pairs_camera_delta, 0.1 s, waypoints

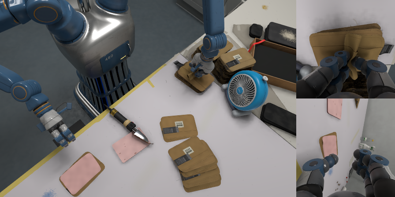R -300 146 712, 57 80 18, 38 -6 -92, 30, tips 0 -27 116, 15 25 117, -16 26 117. L 254 -135 970, -6 43 90, -70 -66 27, 0, tips 0 23 114, 15 0 116, -15 1 115. Camera 1626, 6 -43 -90

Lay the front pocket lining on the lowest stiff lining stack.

R: position x=-1 y=+0 z=+1 grip=+1 thumb thumb_x=+0 thumb_y=-1 thumb_z=+0 index index_x=+0 index_y=+0 index_z=+0 middle middle_x=+0 middle_y=+0 middle_z=+0 | L: position x=+0 y=+0 z=+0 rotation rx=+0.0 ry=+0.1 rz=+0.5 grip=+48 thumb thumb_x=+0 thumb_y=+14 thumb_z=+2 index index_x=+0 index_y=-34 index_z=+2 middle middle_x=+0 middle_y=-35 middle_z=+4
